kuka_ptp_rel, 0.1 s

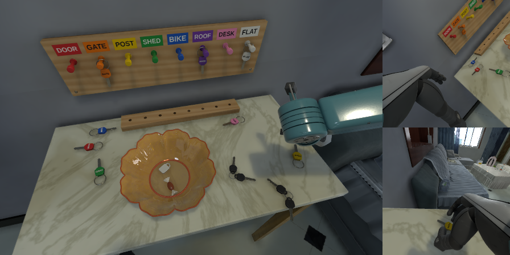R joints 115 62 -128 134 53 -102 -160, 431 -384 89, 53 -11 -84, -37 -92 -12, 20, tips 17 22 107, 17 71 108, 6 43 74. L joints 82 92 -54 121 86 -71 23, 451 400 241, -1 0 -100, -99 15 1, 96, tips 15 12 123, 21 -106 124, 4 -106 125. Torso joints 232. Base. Head -13 49. Camera 176 -17 503, 64 -14 -75, -22 -98 0

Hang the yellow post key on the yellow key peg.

R: PTP_REL {A1 -0.87, A2 0.04, A3 -0.45, A4 -1.28, A5 2.11, A6 0.24, A7 -1.87}
